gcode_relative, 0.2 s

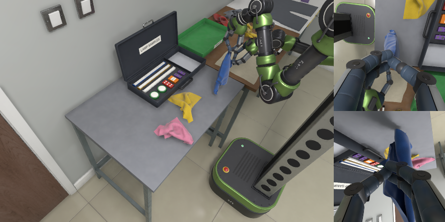R 424 -51 999, 34 61 -72, -88 47 -2, 0, tips 0 -5 146, 12 3 148, -12 3 147. L 429 65 1143, -3 0 -100, 100 1 -3, 0, tips 0 6 145, 12 -3 147, -12 -5 147. Base. Camera 115 1000 1761, 37 -52 -77, -77 -63 5

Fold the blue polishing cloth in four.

T1 G91 G1 X-2.8 Y-10.8 Z8.6 A-5.0 B3.2 C4.1 S0.0
T2 G91 G1 X-3.8 Y0.7 Z-5.9 A0.0 B0.0 C0.0 S0.1
